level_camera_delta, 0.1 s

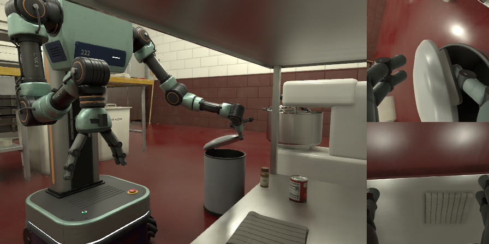R -219 171 583, 4 100 -3, 59 0 81, 126, tips 0 -75 146, 12 74 147, -12 74 147. L 313 193 1320, 25 51 82, 16 82 -56, 56, tips 0 37 145, 12 -36 146, -12 -36 146. Camera 676, 0 10 99, 100 0 0

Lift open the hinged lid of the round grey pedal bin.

R500500500 L493477514488488505499t500498500i500500500m500500500
